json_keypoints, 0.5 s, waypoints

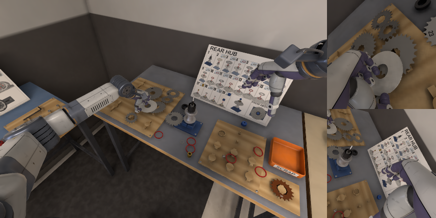R 502 -167 318, 0 0 -100, 93 37 0, 96, tips 15 -12 123, 21 106 124, 4 106 125, -13 107 122, -28 104 102. L 659 252 26, -5 0 -100, -95 30 5, 23, tips 16 -20 107, 16 -74 108, 6 -44 74, -10 -40 66, -21 -39 59. Base. Head 13 45. Camera 129 18 596, 68 16 -71, 23 -97 0
{"right": {"points": [501.5, -167.1, 437.6, 448.2, -188.9, 317.4, 555.9, -145.7, 317.9], "thumb": [15.0, -12.0, 123.1], "index": [21.1, 105.6, 124.2], "middle": [4.0, 106.3, 125.3], "ring": [-12.5, 106.7, 121.6], "little": [-28.1, 104.4, 102.2]}, "left": {"points": [665.2, 252.2, 145.5, 638.6, 258.8, 26.7, 679.9, 245.6, 24.6], "thumb": [16.5, -20.1, 106.7], "index": [16.4, -73.5, 107.7], "middle": [6.1, -43.5, 74.2], "ring": [-10.0, -39.9, 66.0], "little": [-21.5, -39.2, 59.2]}, "base": [0.0, 0.0, 0.000], "head": [0.229, 0.792]}

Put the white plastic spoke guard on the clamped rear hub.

{"right": {"points": [501.1, -167.1, 437.8, 447.9, -188.9, 317.6, 555.5, -145.7, 318.0]}, "left": {"points": [665.4, 251.9, 128.5, 639.3, 258.4, 9.6, 680.4, 245.4, 7.7], "thumb": [16.0, -19.8, 106.8], "index": [16.1, -73.7, 108.2], "middle": [6.1, -43.6, 74.7], "ring": [-10.1, -40.1, 66.4], "little": [-21.4, -39.2, 59.6]}, "base": [-0.2, 0.0, 0.000]}
